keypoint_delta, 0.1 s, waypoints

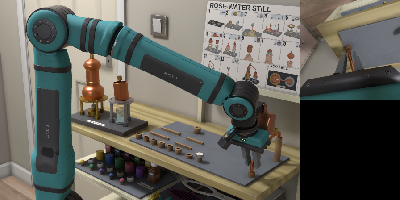R 301 545 1152, 26 93 27, -72 0 70, 20. Camera 598, 0 29 96, 100 0 0

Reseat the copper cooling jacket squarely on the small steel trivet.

R498465501502500501502500501
